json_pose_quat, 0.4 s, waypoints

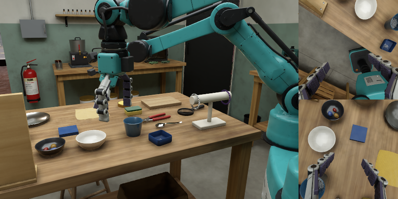R 755 -77 974, 24 25 -94, 71 -70 0, 88. L 525 177 1079, 0 0 -100, 0 -100 0, 116. Camera 236 688 1295, 34 -89 -29, -93 -36 0
{"right": {"position": [0.755, -0.077, 0.974], "rotation": [0.069, -0.908, -0.379, -0.163], "gripper": 0.088}, "left": {"position": [0.525, 0.177, 1.079], "rotation": [0.000, -1.000, 0.000, 0.000], "gripper": 0.116}}

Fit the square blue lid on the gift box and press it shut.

{"right": {"position": [0.866, -0.010, 0.944], "rotation": [0.085, -0.902, -0.370, -0.205], "gripper": 0.098}, "left": {"position": [0.525, 0.178, 1.078]}}
